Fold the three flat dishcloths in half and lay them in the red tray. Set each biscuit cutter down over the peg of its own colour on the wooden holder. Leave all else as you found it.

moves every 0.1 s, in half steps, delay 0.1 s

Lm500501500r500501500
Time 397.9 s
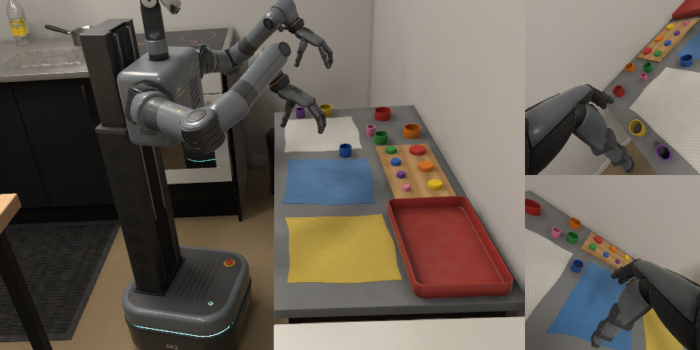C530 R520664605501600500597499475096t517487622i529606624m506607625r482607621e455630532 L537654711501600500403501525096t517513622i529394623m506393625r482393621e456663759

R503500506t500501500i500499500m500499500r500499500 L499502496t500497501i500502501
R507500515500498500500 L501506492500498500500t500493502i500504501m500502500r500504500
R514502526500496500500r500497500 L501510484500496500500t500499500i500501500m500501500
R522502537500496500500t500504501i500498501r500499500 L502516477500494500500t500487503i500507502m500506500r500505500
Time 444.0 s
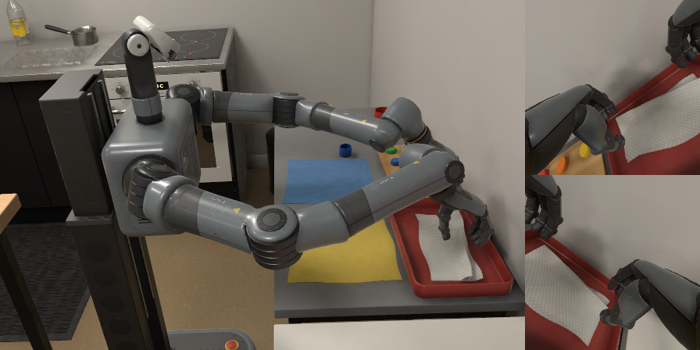C530 R595674477501600500600499497042t517518624i526576625m506576625r485576621e494636430 L596674522500600500400500503042t516483623i526424625m506424625r485423621e508644589

R452486506t500499500i500501500m500501500r500501500e479500473 L455488507t500502500e494502537
R462492504t500497500i500503500m500503500r500503500 L463492506t500503500i500497500m500497500r500497500e495500529
R474496502 L474496504
R488500502 L486502502
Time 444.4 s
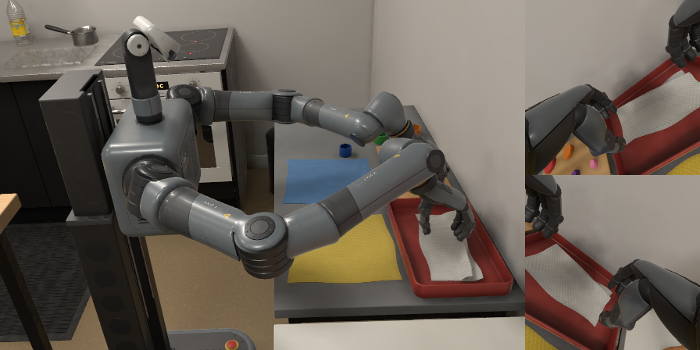C530 R585671479501600500600499497048t517515624i526579625m506579625r485579621e490636425 L587671524500600500400500503049t516486623i527421625m506420625r484420621e507646595

Ri500501500
hold
R498500500
hold
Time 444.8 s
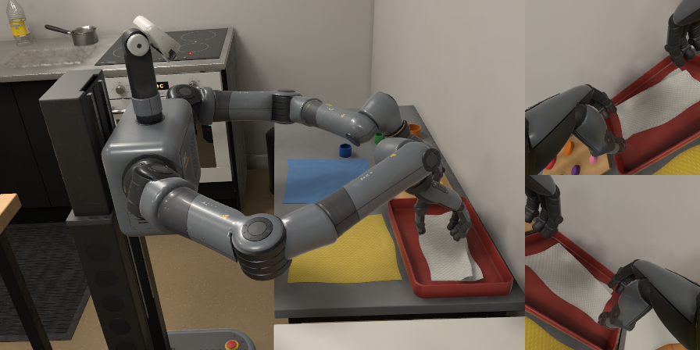C530 R585672479500600500600500497050t517514624i527580625m506580625r484580621e490636425 L586672524500600500400500503050t516486623i527420625m506420625r484420621e507646595

hold
R492500501t500499500i500501500m500501500 L490500500
R482500501t500498500i500502500m500502500r500502500 L480500501t500502500i500499500m500499500r500499500
R466500504 L466500506
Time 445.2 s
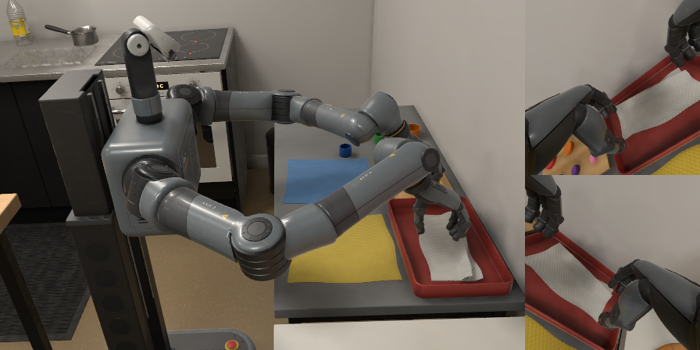C530 R584672479500600500600500497050t517514624i527580625m506580625r484580621e489636424 L585672524500600500400500503050t516486623i527420625m506420625r484420621e507646597

R454500505t500498500i500502500m500502500r500503500 L455500507502502498500i500498500m500498500r500498500
R444502507t500498500i500502500 L445502509t500502500i500498500r500498500
R438504506t500497500i500502500m500502500r500502500 L438506508i500498500m500498500r500498500
R434506507500502500500i500502500m500502500r500502500 L434508507500500500500t501503500i500497500m500498500r500497500
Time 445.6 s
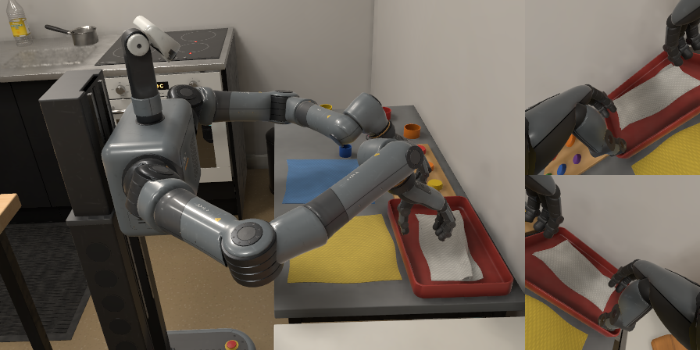C530 R573672480501600500600499497055t517511624i527582625m506582625r484583621e484635418 L575672526501600500400501504054t516488623i527418625m506418625r484418621e504650604

R434506507t500498500i500502500m500503500r500502500 L434508507i500498500r500498500
R436510506498500500500m500502500 L437510508500500500500i500498500m500498500r500498500e485510531
R436512506 L437512508
R434514505 L434516507t500501500
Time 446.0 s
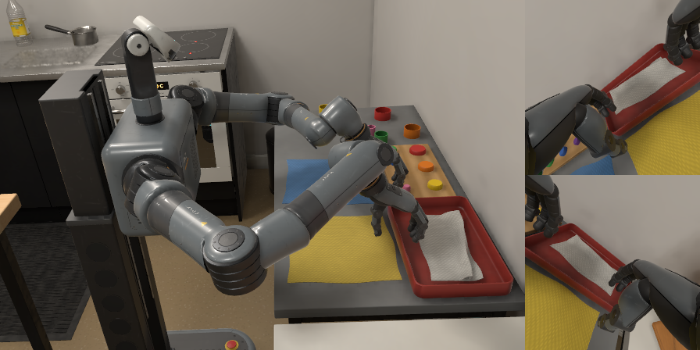C530 R559674482502600499600498497059t516509624i527584625m506585625r484585621e477633413 L561674528502600500400502504058t517491623i527416625m506416625r484415621e500653611

R434518505 L434520505
R436522504 L436524504
R438528506 L440528506
R446532505 L446532505
